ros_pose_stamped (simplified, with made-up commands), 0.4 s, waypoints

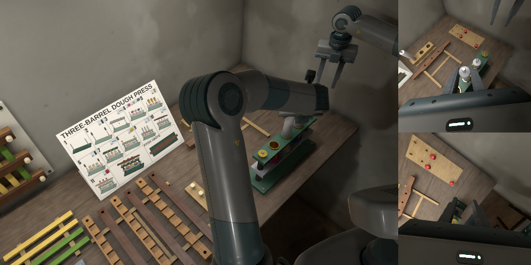R 701 -334 243, 0 0 -100, -63 -78 0, 46. L 573 -114 266, 57 -20 -80, -33 -94 0, 31. Base. Camera -39 345 997, 65 -14 -75, -28 -96 -6
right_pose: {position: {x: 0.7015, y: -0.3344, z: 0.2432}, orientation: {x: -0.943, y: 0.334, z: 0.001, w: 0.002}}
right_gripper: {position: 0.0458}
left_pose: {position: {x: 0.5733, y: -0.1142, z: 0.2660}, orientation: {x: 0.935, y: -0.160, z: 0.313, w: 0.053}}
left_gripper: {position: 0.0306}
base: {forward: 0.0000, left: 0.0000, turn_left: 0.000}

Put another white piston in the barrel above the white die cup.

right_pose: {position: {x: 0.7015, y: -0.3348, z: 0.2429}, orientation: {x: -0.943, y: 0.334, z: 0.001, w: 0.002}}
left_pose: {position: {x: 0.5724, y: -0.1146, z: 0.2080}, orientation: {x: 0.934, y: -0.160, z: 0.314, w: 0.054}}
left_gripper: {position: 0.0000}
